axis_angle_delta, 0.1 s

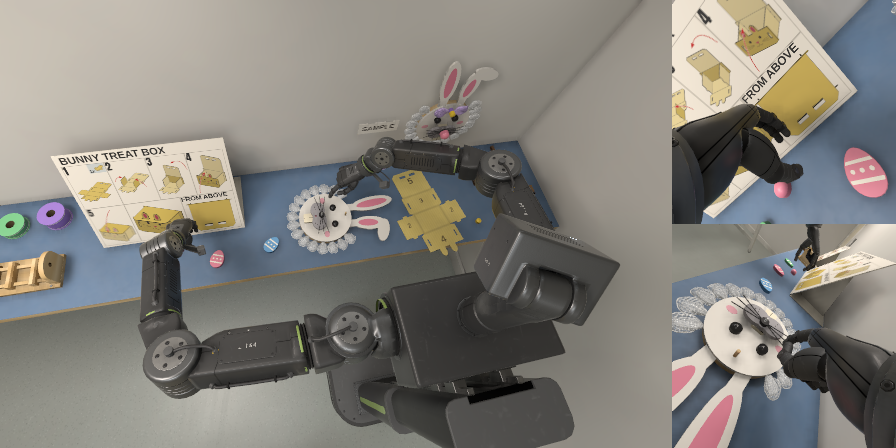R 527 96 69, -1 -1 -100, 6 100 -1, 0, tips 28 66 79, 24 92 102, 5 34 54, -9 31 49, -19 31 46. L 445 572 74, 1 0 -100, -100 7 -1, 40, tips 13 -13 104, 20 -65 106, 5 -65 105, -8 -34 56, -18 -33 50. Base. Camera 20 296 1019, 39 -14 -91, -20 -98 7

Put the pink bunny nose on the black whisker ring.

right position: 0.1 0.3 -0.2; rotation: 0.23 -0.65 0.73 0.8; thumb: 0.0 0.0 0.0; index: 0.0 0.1 0.0; middle: 0.0 0.0 0.1; ring: 0.0 0.0 0.0; little: 0.0 0.0 0.0
left position: -0.3 5.3 -0.5; rotation: 0.02 0.04 1.00 12.3; gripper: 4.0; thumb: 0.0 0.1 0.0; index: 0.0 0.1 0.0; middle: 0.0 0.0 0.0; ring: 0.0 -0.1 0.0; little: 0.0 0.0 0.0
base: 0.0 0.0 0.0
